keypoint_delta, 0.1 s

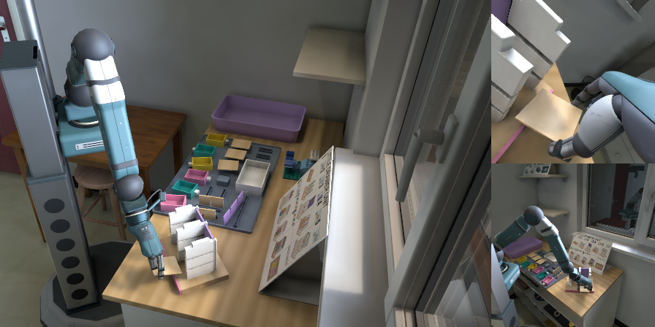R -206 879 768, 4 100 3, 45 1 -89, 43, tips 15 6 124, 15 83 125, 6 45 62. Base. Camera 948, 3 56 83, 100 -5 0

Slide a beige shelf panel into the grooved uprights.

R501497500508500487494500515t501512500i501489499m500500500 B500500500
